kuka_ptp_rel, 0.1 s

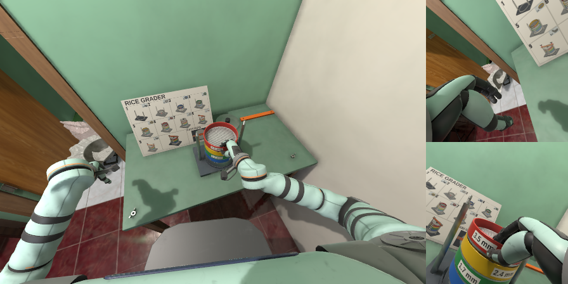R joints 20 39 -52 126 -2 -69 104, 431 -80 178, 48 36 -80, 87 -6 50, 0, tips 13 31 104, 18 45 105, 3 44 104. L joints -3 38 0 133 53 -123 97, 354 370 167, 0 0 -100, -79 -61 0, 36, tips 13 -15 105, 17 -63 105, 4 -64 105. Torso joints 329. Base. Head -5 49. Camera 93 -7 672, 61 -6 -79, -9 -100 0

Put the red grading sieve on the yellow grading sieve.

R: PTP_REL {A1 0.00, A2 -0.06, A3 -0.03, A4 -0.19, A5 -0.12, A6 0.15, A7 0.01}
R: GRIP(0.0)
R: SET_thumb({thumb_x -0.5, thumb_y -6.1, thumb_z 1.5})
R: SET_index({index_x 0.5, index_y 4.5, index_z 1.5})
R: SET_middle({middle_x 0.0, middle_y 1.1, middle_z 0.1})
L: PTP_REL {A1 0.04, A2 0.00, A3 -0.03, A4 -0.08, A5 -0.03, A6 0.05, A7 -0.03}
L: GRIP(35.8)
